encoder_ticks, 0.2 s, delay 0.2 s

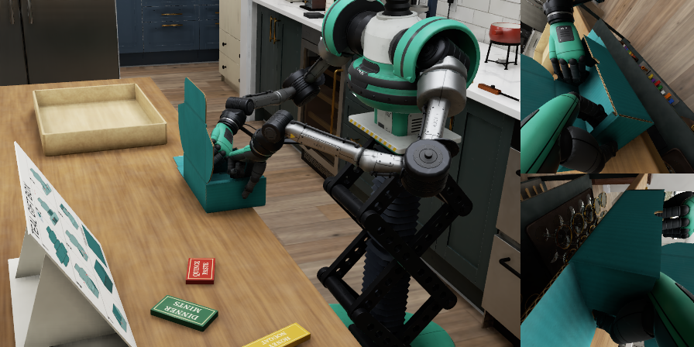R joints 17 41 -33 112 46 -39 -70, 513 -113 871, 76 -4 -65, 3 100 -3, 0, tips 15 40 124, 20 52 126, 4 52 124, -13 52 120, -29 49 109. L joints 40 45 -46 109 69 -65 -48, 462 102 893, 27 5 -96, -5 100 4, 3, tips 16 -40 122, 24 -58 124, 7 -58 124, -10 -43 56, -22 -42 51. Torso joints 293. Base. Camera 930 1478 1552, -32 -87 -39, -94 34 2
2236,2517,1676,3322,2574,1603,1253,0,15,40,124,20,52,126,4,52,124,-13,52,120,-29,49,109,2498,2565,1529,3294,2838,1309,1501,3,16,-40,122,24,-58,124,7,-58,124,-10,-43,56,-22,-42,51,293,0,0,2048

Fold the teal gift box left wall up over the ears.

2228,2517,1674,3313,2576,1625,1241,0,19,70,108,19,34,118,5,44,120,-12,50,119,-28,47,109,2504,2555,1530,3269,2864,1294,1490,0,18,-66,109,22,-46,119,5,-43,116,-10,-43,55,-22,-42,51,293,0,0,2048
